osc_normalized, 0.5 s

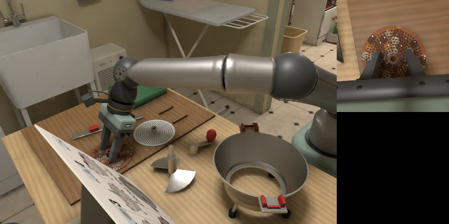R 659 -342 890, 44 -3 -90, -7 -100 0, 46. Camera 861 205 1390, -50 -65 -57, -77 64 -7

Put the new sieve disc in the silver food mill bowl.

[-0.400, 0.010, 0.260, -0.002, -0.003, -0.074, 0.16]
